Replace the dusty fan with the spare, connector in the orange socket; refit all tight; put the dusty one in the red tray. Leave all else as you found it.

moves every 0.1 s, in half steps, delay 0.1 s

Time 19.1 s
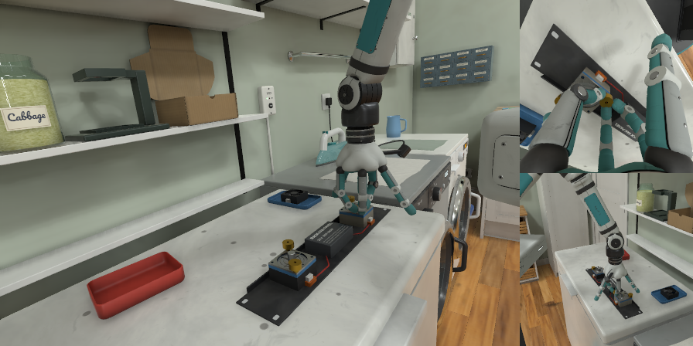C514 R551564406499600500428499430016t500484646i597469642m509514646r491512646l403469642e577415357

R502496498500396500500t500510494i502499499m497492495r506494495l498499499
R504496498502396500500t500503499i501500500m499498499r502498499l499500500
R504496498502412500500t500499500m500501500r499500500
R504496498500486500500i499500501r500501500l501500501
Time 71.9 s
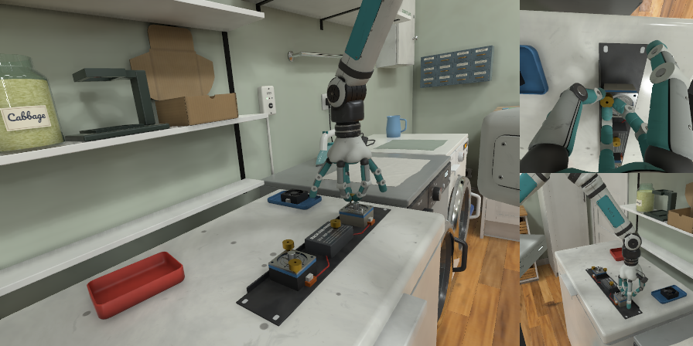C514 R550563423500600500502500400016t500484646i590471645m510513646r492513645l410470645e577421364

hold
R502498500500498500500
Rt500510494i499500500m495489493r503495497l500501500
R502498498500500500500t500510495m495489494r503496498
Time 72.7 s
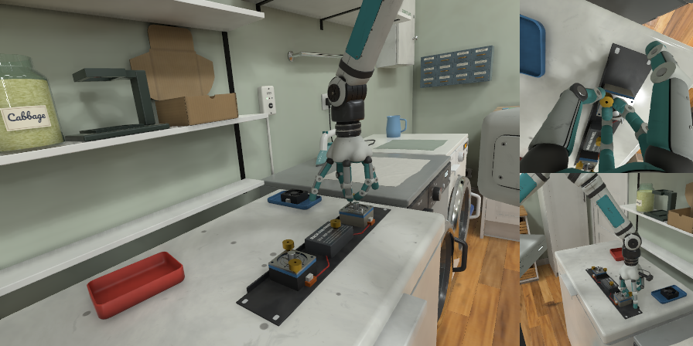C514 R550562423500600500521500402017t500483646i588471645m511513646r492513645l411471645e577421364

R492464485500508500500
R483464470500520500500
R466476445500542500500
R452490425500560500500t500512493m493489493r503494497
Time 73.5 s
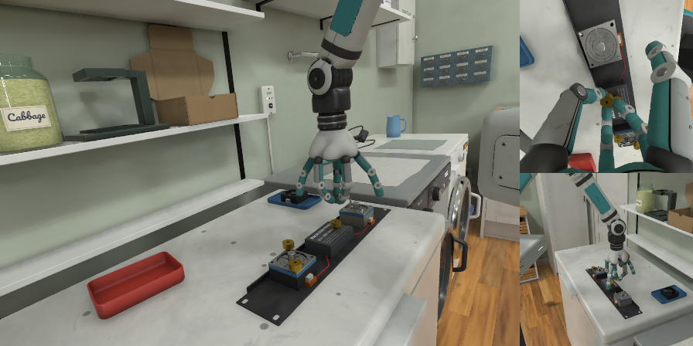C514 R534555399501600501457501410016t500484646i588471645m510513646r492513645l411471645e572412350

R454506426498560500500m492486491
R466518447500542500500
R483534470500524500500
R497544488498508502500t501512493m494489493r504494496
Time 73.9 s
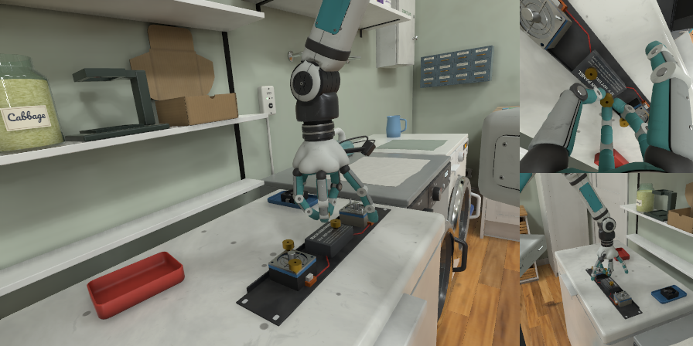C514 R524558385501600501425501433016t500484646i588471645m510513646r492513645l411471645e566411343

R502538498t500505498m497496498r501498499
R502526500t500499500m500501500r500501500
hold
R504502498m501500500r500501500
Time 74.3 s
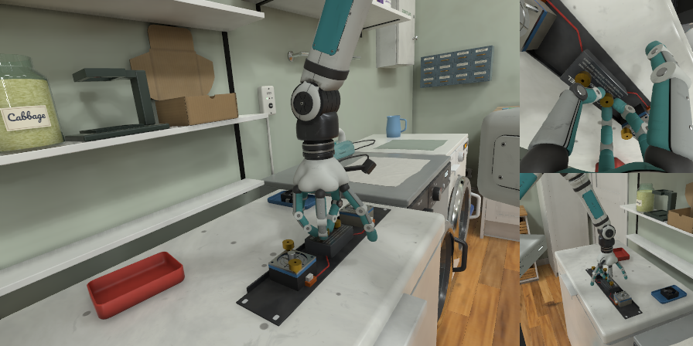C514 R524566384500600500424500435019t500482647i588471645m511514647r491514645l411471645e562416347

Rt500500499m501500500r499500500
Rt500497500i502499499m502502500r498502500l498499499
R502498500m502503499
hold
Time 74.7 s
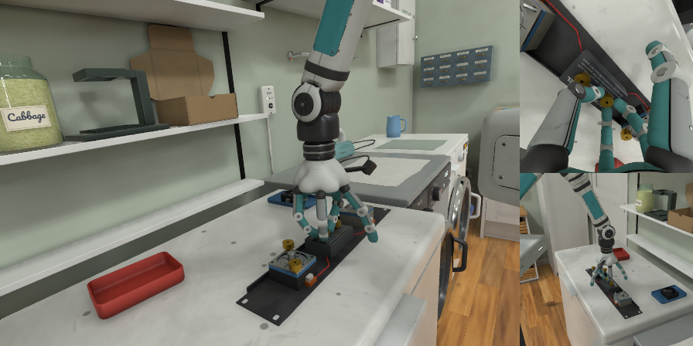C514 R524566384500600500424500435022t500481646i589471645m512516647r490515645l411471645e562416347

Rt500499500i510497495m501501500l489497494
R502498500t500499500i513496492m500501501r499501501l487496492
Ri516495490r498501501l487496492
Ri514496490l488496491
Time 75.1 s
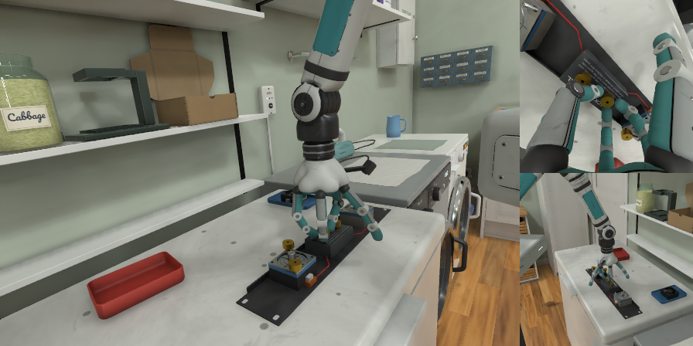C514 R524566385500600500424500435026t500479646i599468639m513518647r489517646l400467639e562416347

Ri510497492l490497492
Ri506498495r499501500l493498494
R502492500
R502482500l498499498
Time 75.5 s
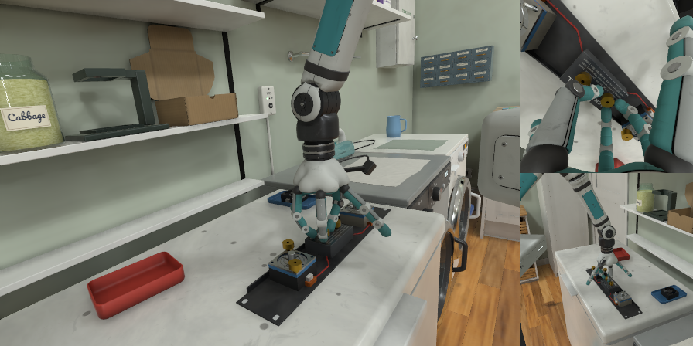C514 R524566385500600500424500435027t500478646i612464630m513518647r487517646l389464631e562416347

R504468500
R506454501l499500499
R515456512500498500500t500496500m502503500r498503500
R531474531500496500500t500493500m504505500r496506500
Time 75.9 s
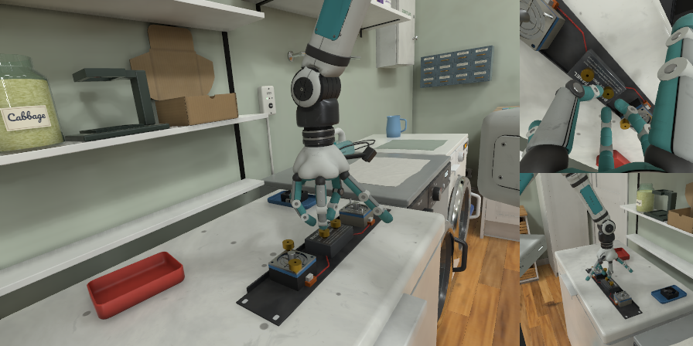C514 R525558385500600500425500434028t500478646i613463629m513518647r487518646l388464629e565412344

R545490550500494500500t500490500m506508500r495508500
R559496564500492500500t500489500m507509500r494509500
R567498569500490500500t500489500m507510500r493509500
R570498571502490500500t500489500m507510500r493510500
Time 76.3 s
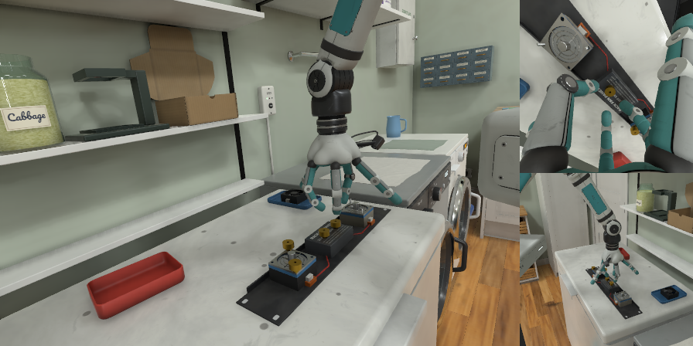C514 R535556397500600499428499430050t500466646i613463629m519526647r481526646l388464629e571411348

R563498568502492500500t500489500m507510500r493510500
R554500557500492498500t500491500m506508500r494508500
R541502542500494498500
R525508524
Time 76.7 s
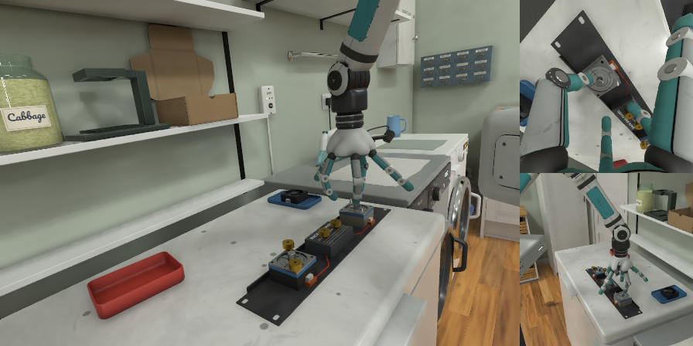C514 R548556411500600499433499426076t500454647i613463629m527537647r473537646l388464629e577413355

R513510509
R504506502502500500500
R502500500
hold
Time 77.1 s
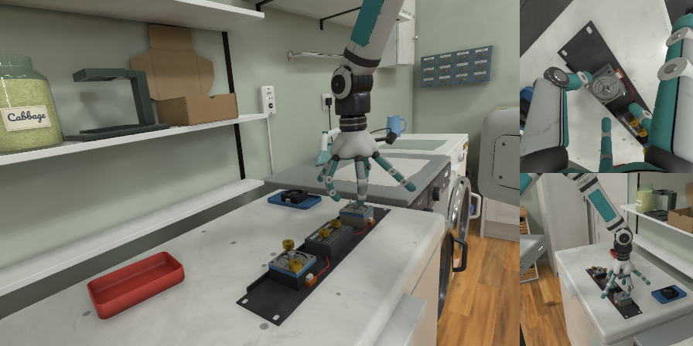C514 R550558414500600500433500425079t500452646i613463629m528539647r472538646l388464629e578415358

hold
R502512498
R502526496t500502500m499498500r501499500
R502538496t500505500m497495500r503496500
R500544498t500508500m495493500r505493500
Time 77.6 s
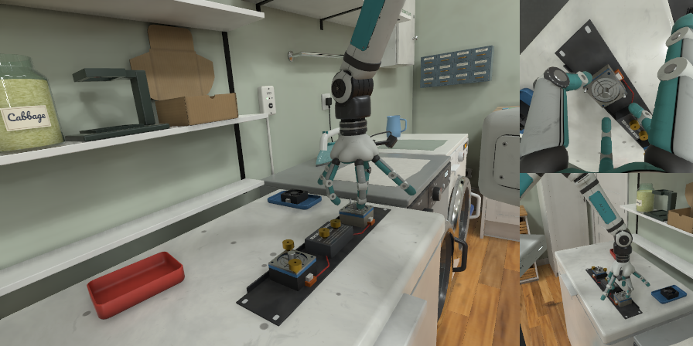C514 R550561413500600500433500425079t500453646i613463629m528538647r472538646l388464629e577417359

R502540498t500507500m497496500r506492500
R502530498t500505500m497496500r502497500
R504516498t500501500m499499500r499500500
Rt500507498i499500501m496495498r502496499l502500502
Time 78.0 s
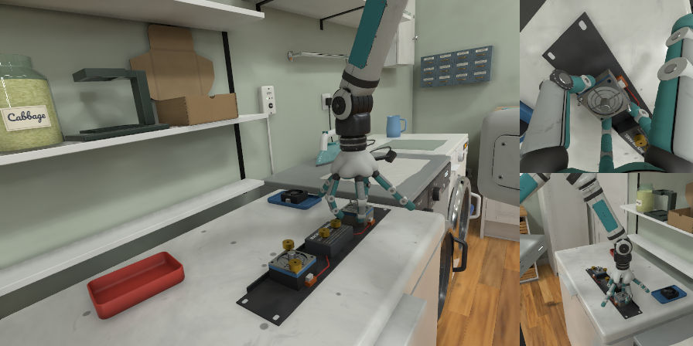C514 R550570413500600500433500425065t500459647i613463629m524533647r477533646l388464629e575422364

Rt500513495i496501504m494491496r506491497l504501504
Rt500517493i493502506m492487495r508488495l506502505
R502496500i493502506m493488496l506502505
R502486500t500517494i494502505m493487496r507488496l506502505
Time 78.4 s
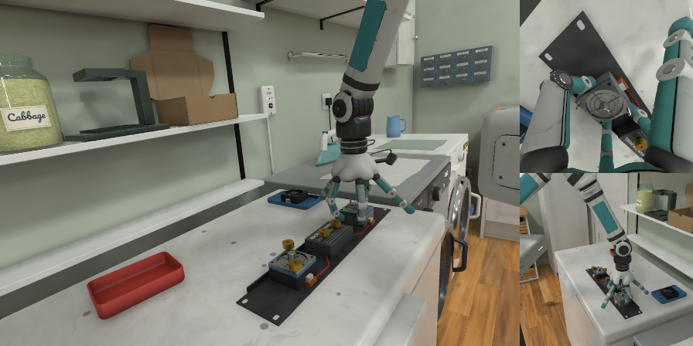C514 R550571413500600500433500425062t500461646i609464633m522532646r478532646l391464632e575422364

R502472500i494502505l506502505
R502454498i494502504r506487496l506502504
R502442498m494487496l506502504
R502438498l506502504
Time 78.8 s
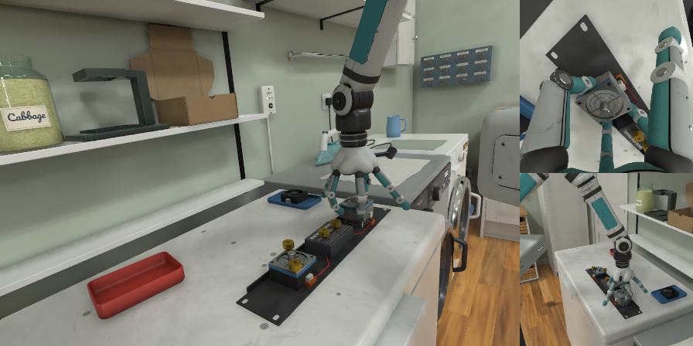C514 R550565413500600500433500425061t500461646i602467639m522532646r478532646l398467638e576419361

R500440498i496502503l507502504
R487446493i494502503r505487496l507502504
R471456487
R445474476500502500500i498501501l504501502
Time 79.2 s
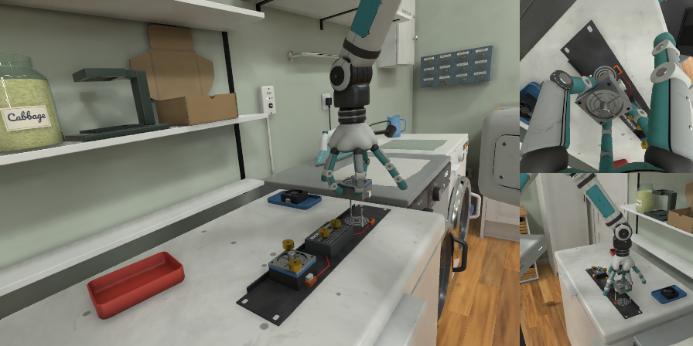C514 R549553413500600500433500425061t500461646i597469642m522532646r478532646l406469643e579412354

R422490468500504500500i496501502m495487496l503501501
R410498463500504500500
R406498461500504502500
R407498459500504502500
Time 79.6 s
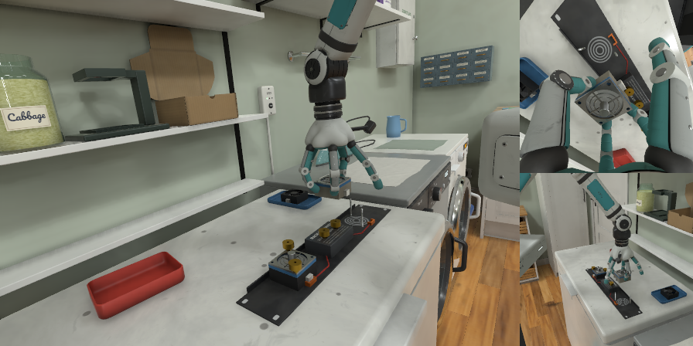C514 R532550406501600500432501427061t500461646i591470644m522532646r478532646l410471645e572412350

R407498459500504502500
R407496459
R408498461498504500500
R408498461
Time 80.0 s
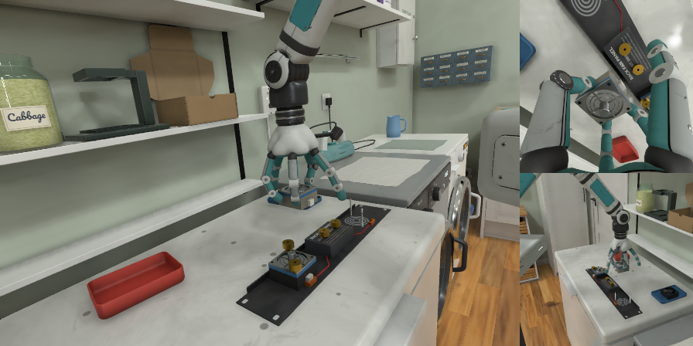C514 R511550398500600501430501429061t500461646i590470645m522532646r478532646l410471645e562415346

R406498462500504502500
R405496460500504502500
R407496459500504502500i499501500m496486496r504486496l501500500
R408496461500504502500
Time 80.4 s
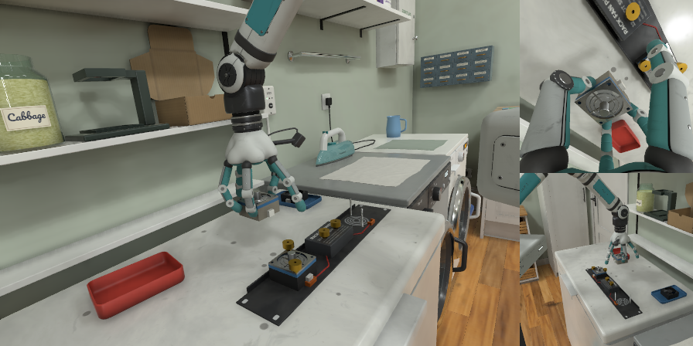C514 R489550389501600500427501431061t500461646i590470645m522532646r478532646l410471645e552421343

R408498461500504502500
R408498461500504502500
R407496459500504502500
R405496460500504502500
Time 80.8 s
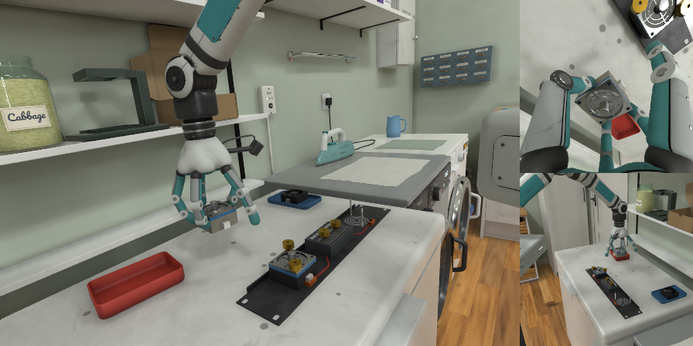C514 R468550380500600500425500434061t500461646i589471645m522531646r478531646l411471645e542429339

R406498462500504500500
R408498461500504500500
R414498463500504502500
R432510469
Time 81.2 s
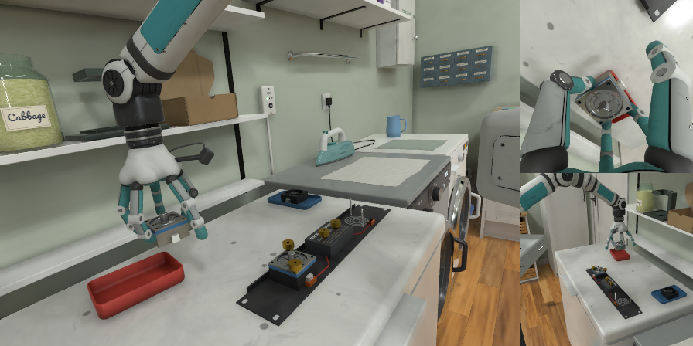C514 R446550372501600500423501436061t500461646i589471645m522531646r478531646l411471645e531442335

R454524479
R477528490
R496524496
R504512498m497486496r503486496
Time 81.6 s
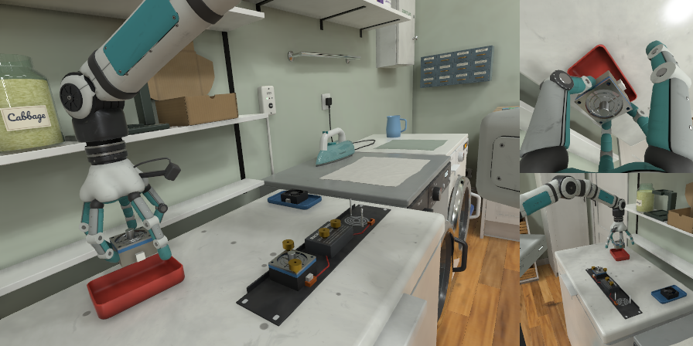C514 R435554367501600500422501437061t500461646i589471645m522531646r478531646l411471645e525456333

hold
hold
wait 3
R504496498
hold
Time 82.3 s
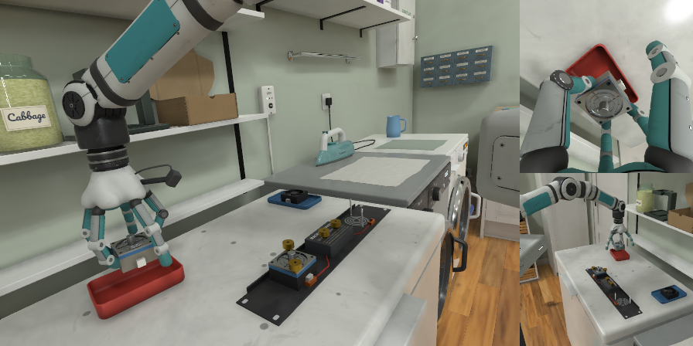C514 R435556367500600500422500437061t500461646i589471645m522531646r477531646l411471645e525456333

hold
hold
R498506502
R492518503
R492536503t500517494m498486496
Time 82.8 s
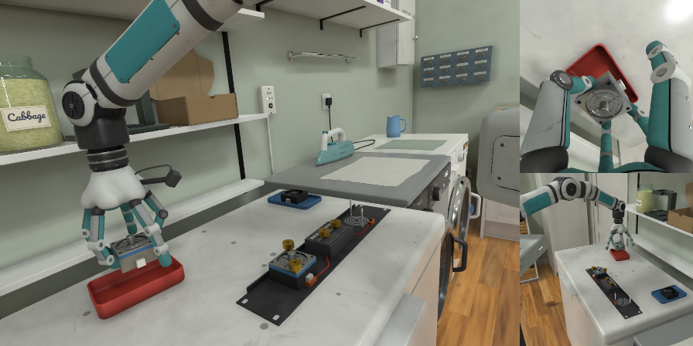C514 R434557367500600500422500437061t500461646i589471645m522531646r477531646l411471645e524457334

R494548503
R500544500
R502532500t500513496m497490497r503490497
R504520498t500505499m499496499r501496499
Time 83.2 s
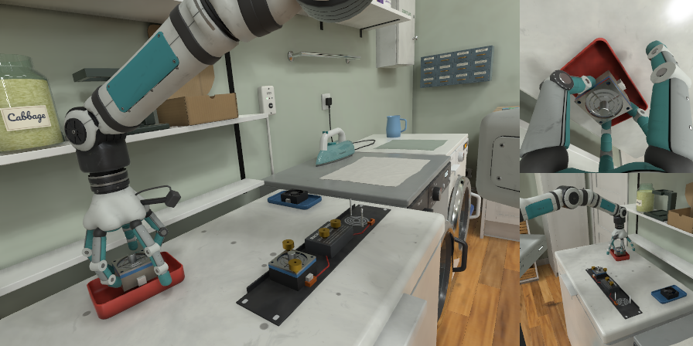C514 R433567368500600500422500437061t500460646i589471645m522531646r477531646l411471645e522467334

R504514498t500499500m500501500r499500500
Rr499501500
Rm501501500
Rt500500499r499501500
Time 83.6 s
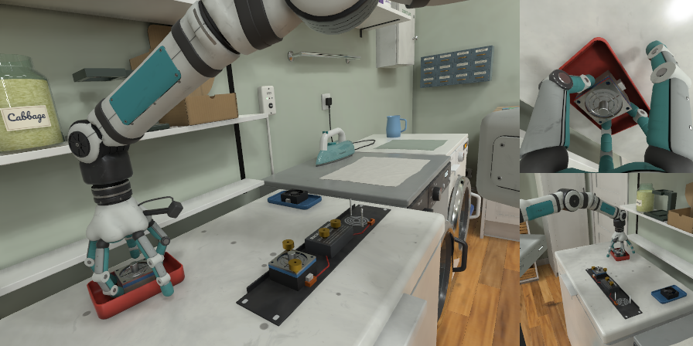C514 R433571368500600500422500437064t500458647i589471645m522532646r477532646l411471645e522470334

Rt500498500i503499499m503503500r498503500l497499499
Rt500494500i510497495m506506500r495506500l490497495
Rt500494500i513496492m505506500r496505500l487496493
Rt500497500i513496492m503504500l487496492
R502484500i512496491l488496492
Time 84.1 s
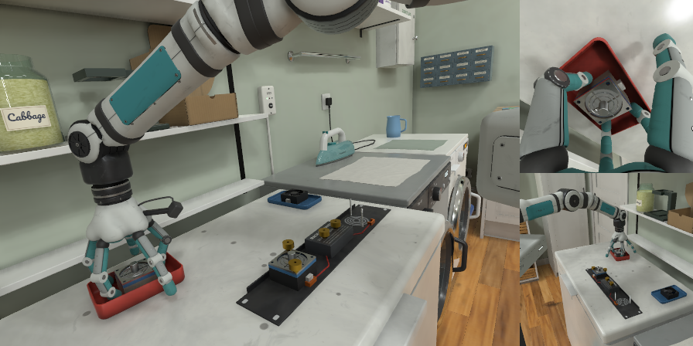C514 R433571368500600500422500437078t500452646i601468638m528538646r472538646l399467639e522470334

R504468500i509497493l490497492
R504446498i508497494l492498493
R506432501500502500500
R515438512498506500500
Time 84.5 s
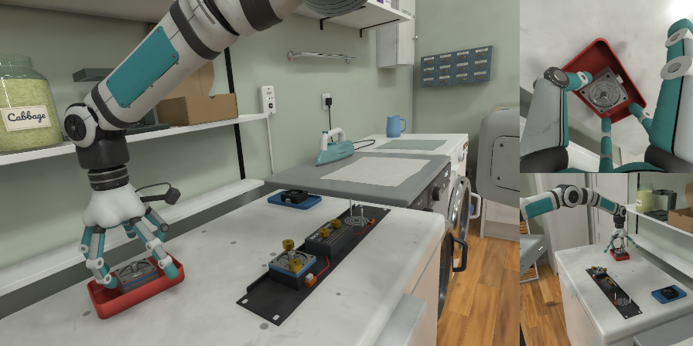C514 R433562368500600500422500437079t500453646i611464631m528538646r472538646l390464631e523465334

R531456529498510500500l498499499
R549476549500520500500
R563490564500528500500i500500499
R572498573500532500500
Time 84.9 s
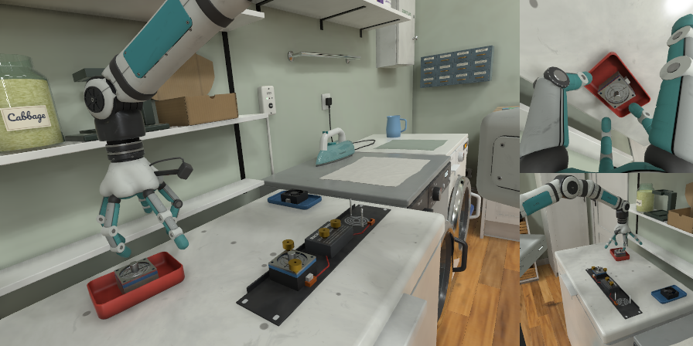C514 R440555376500600500415500447079t500453646i612464630m528538646r472538646l387463629e527454337

R572498575500534500500
R572498575500534500500i501500500
R572496575500534500500
R572498575502534498500
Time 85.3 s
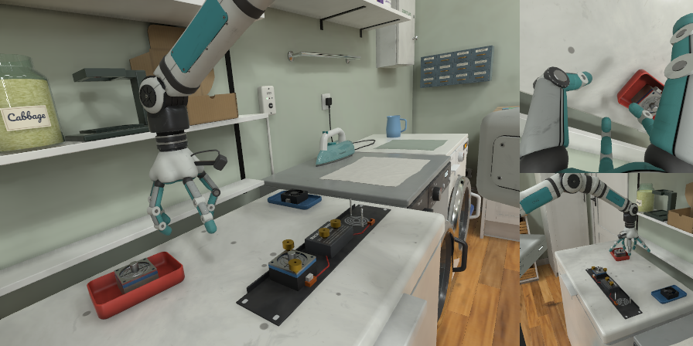C514 R456555393499600499405499470079t500453646i613463628m528538646r472538646l387463629e534447345

R572498575502534498500
R572498575500534500500
R572496577500534500500
R572496577500532500500
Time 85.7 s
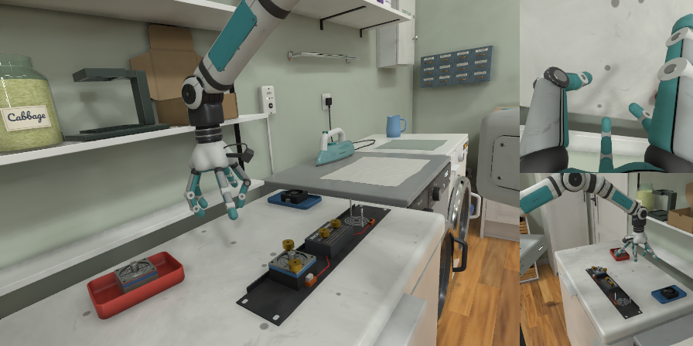C514 R471555411500600500400500497079t500453646i613464629m528538646r472538646l387463629e541444353

R574498575500532500500
R572498573502534500500
R572498573502534500500
R572498575500534500500
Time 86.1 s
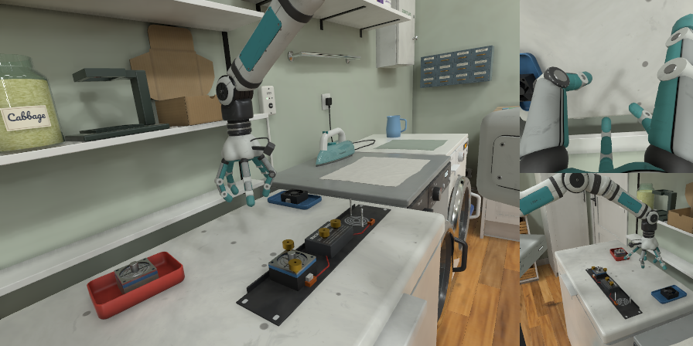C514 R487555428499600500403499522079t500453646i613464630m528538646r472538646l387463629e548443361

R572498577500534500500
R572498575500532500500
R572498573500532498500
R572496575502534498500
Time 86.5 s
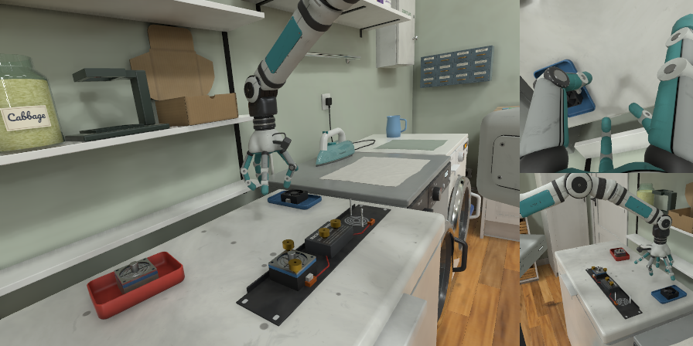C514 R503555445499600499411500546079t500453646i613464630m528538646r472538646l387463629e556447370

R570498571502532500500
R559502562500528502500
R545510546500522500500
R527518525
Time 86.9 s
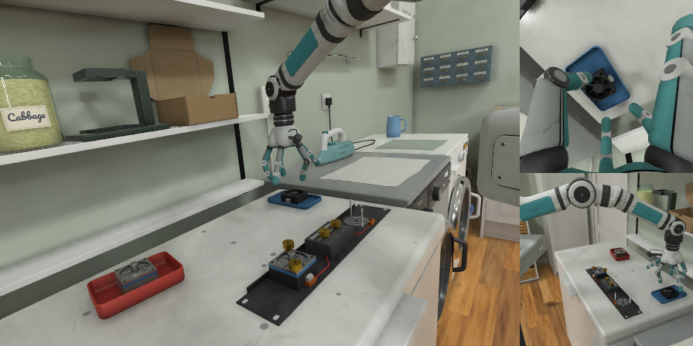C514 R516556460499600499425500566079t500453646i613464630m528538646r472538646l387463629e563454377

R511520509
R504510502
hold
R504498498
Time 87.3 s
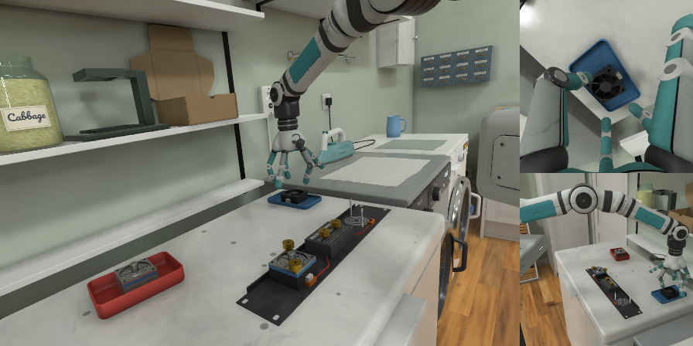C514 R518559463500600500426500567079t500453646i613464630m528538646r472538646l387463629e564459379

hold
R502500498
R500510498
R500524496500502500500t500502500m499499500r501499500
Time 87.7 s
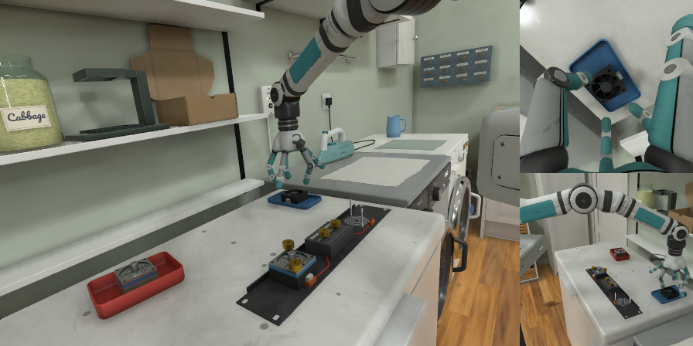C514 R518560463500600500426500567079t500453646i613464630m528538646r472538646l387463629e564458379

R500536496t500505500m497496500r503496500
R502540498t500508500m495493500r505493500
R502536498t500504500r504495500
R502524500t500505499m497497499l501501501
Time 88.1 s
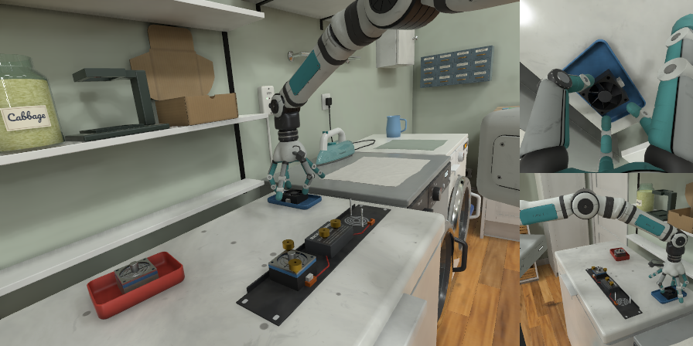C514 R518568463500600500427500568067t500459646i613464630m525534646r475533646l387463629e563464380

R504512498t500507498i497501502m497496499r503496499l504501503
Rt500508498i495501504m497495499r503495499l505502505
Rt500509498i495501504m497494499r503493498l506502505
R502500498t500509498i494502505m497493498r504492498l506502505
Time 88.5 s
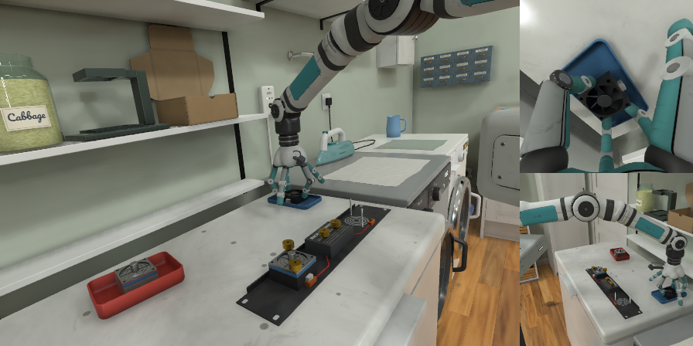C514 R518570463500600500427500568063t500461646i609465632m523533646r477533646l391464632e563466381

R502496498t500510497i494502505m496492498r504491498l504501503
R502486498t500512496i494502505m496491497r504491497
R502468498i494502504m495491497r505490497l498499499
R502440498t500514496m495490497
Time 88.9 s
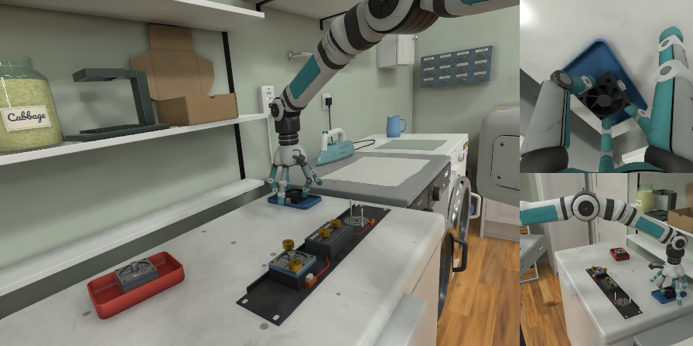C514 R518569463500600500427500568062t500461646i603467638m522532646r478532646l399467639e563466381

R504424496500498500500t500514495r505489496l499500499
R511430487500492500500t500515495i496501502m495489497l501500500
R519448474500480500500t500516494i495502503m494488496r506488496l503501502
R533472452500458500500t500517494i494502503r506487496l506502504
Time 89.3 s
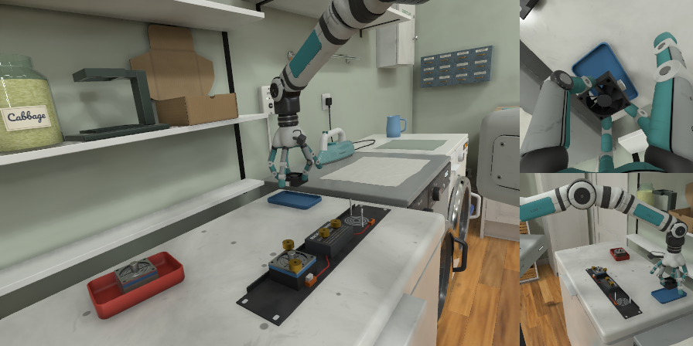C514 R519555461500600500424500564062t500461646i597468641m522532646r478532646l398467638e564455378

R545490431500438500500i494502503l506502504
R554496418500424500500
R559496411500416500500i497501502l503501502
R561498409498414500500
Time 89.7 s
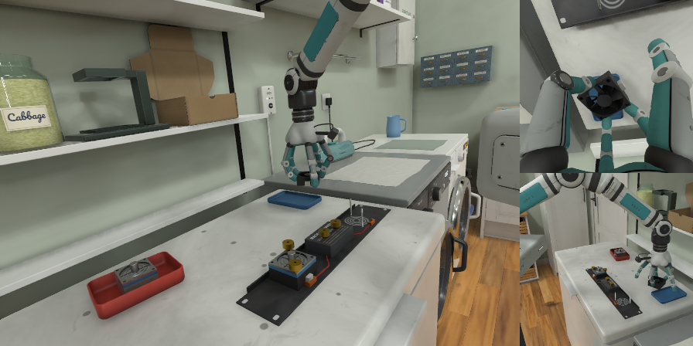C514 R529553445500600501402500520061t500461646i591471644m522532646r478531646l404469642e569435371

R561498407498414498500
R561498407500414498500
R559498409500416500500
R554502420498426500500i499500500m495487496r505487496
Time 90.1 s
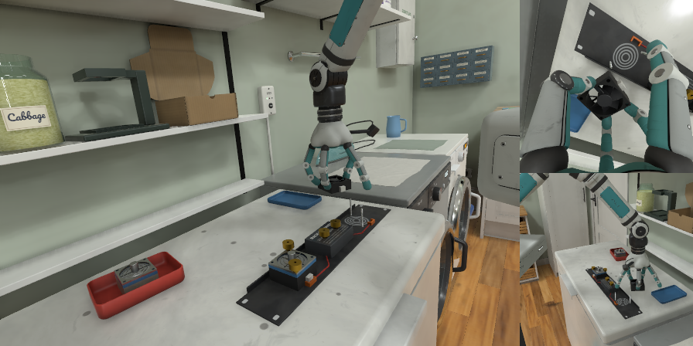C514 R542553425500600501411500455061t500461646i590471645m522532646r478531646l405469643e575420361

R544508437498440498500
R526516461500464498500
R512522483
R505516493498498500500
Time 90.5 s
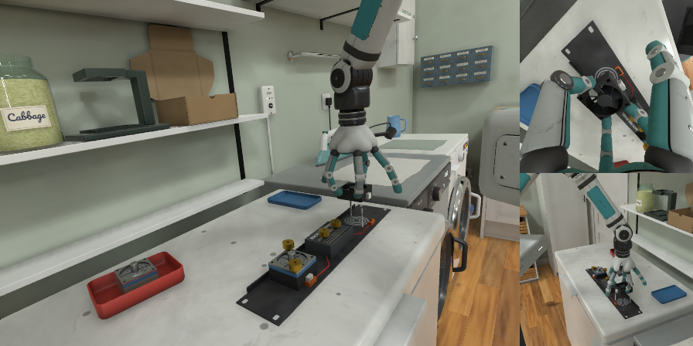C514 R550556414500600501433500426061t500461646i589471645m522531646r478531646l405469643e579414356

Rm496487496r504486496
hold
hold
R502504500
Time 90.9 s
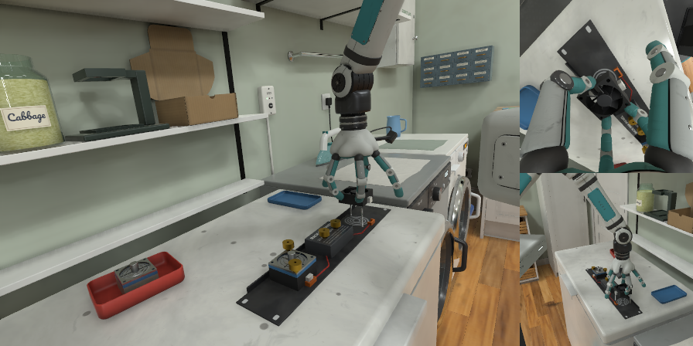C514 R550557413500600500433500425061t500461646i589471645m522531646r477531646l405469643e578415357

R502510500
R502510500
R502510500
hold
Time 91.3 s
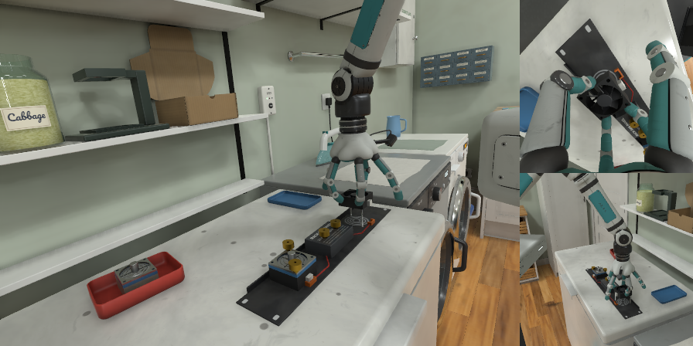C514 R550560414500600500433500425061t500461646i589471645m522531646r477531646l405469643e578416358

R502500498502500500500
hold
hold
R504512500
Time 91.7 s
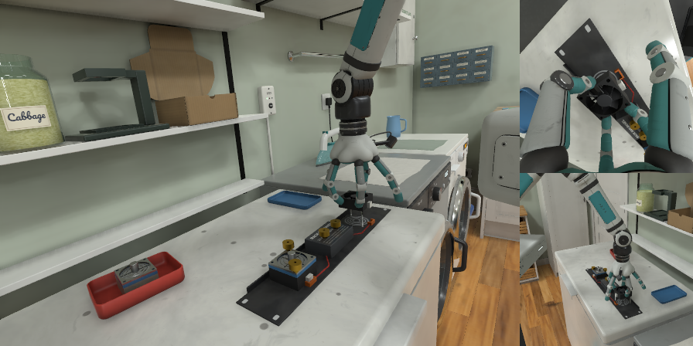C514 R550560413500600500433500425061t500461646i589471645m522531646r477531646l405469643e577416358

R504526500
R502534500
R502536498t500513496m497490498r504490497
R502530498t500504499m499497499r501496499
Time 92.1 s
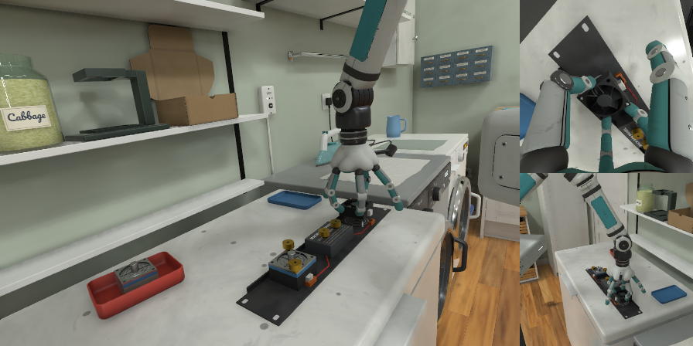C514 R550567414500600500433500425061t500461646i589471645m522531646r477531646l405469643e576419361

R502520498t500499500m500501500r499500500
R502508500r499501500
Rm501501500
Rt500500499r499501500
